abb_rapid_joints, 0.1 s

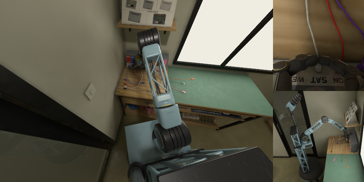R joints -4 56 -14 79 16 38 -85, 899 -63 819, 16 -3 -99, 34 94 3, 0, tips 0 -13 158, 30 126 155, 0 8 161, -30 125 157. Torso joints 486. Base. Camera 11 188 1627, 56 -12 -82, -21 -98 0
MoveAbsJ [-4.3,55.6,-13.6,78.8,16.1,38.1,-84.5], vmax, fine, tool0;
g_MoveTo 0.0;
Set_thumb [0.0,-13.0,157.7];
Set_index [30.3,126.0,155.5];
Set_middle [0.0,7.7,160.5];
Set_ring [-30.3,125.0,156.8];
Set_torso [486.2];
Set_base [0.0,0.0,0.0];

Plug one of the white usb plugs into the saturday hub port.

MoveAbsJ [-4.4,55.9,-13.6,78.0,16.1,38.5,-84.2], vmax, fine, tool0;
Set_thumb [0.0,-8.2,154.7];
Set_index [30.3,126.3,155.2];
Set_middle [0.0,-0.7,155.4];
Set_ring [-30.3,126.3,155.8];
